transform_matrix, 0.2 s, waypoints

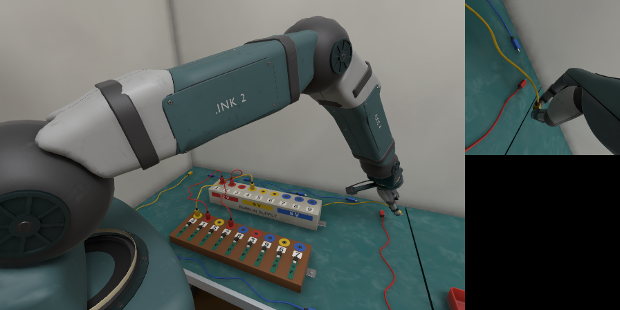R 776 -172 73, 15 -43 -89, 95 31 1, 0, tips 15 36 125, 16 57 126, 7 45 65. Base. Camera 62 -236 508, 64 66 -39, 70 -71 -6
matrix: -0.268 0.951 0.153 0.776 0.849 0.309 -0.429 -0.172 -0.455 0.015 -0.890 0.073; gripper: 0.000; thumb: 0.015 0.036 0.125; index: 0.016 0.057 0.126; middle: 0.007 0.045 0.065
base: 0.000 0.000 0.000

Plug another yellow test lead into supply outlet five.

matrix: -0.247 0.956 0.158 0.771 0.870 0.291 -0.398 -0.154 -0.427 0.039 -0.903 0.124; thumb: 0.017 0.048 0.121; index: 0.018 0.046 0.122; middle: 0.007 0.045 0.064
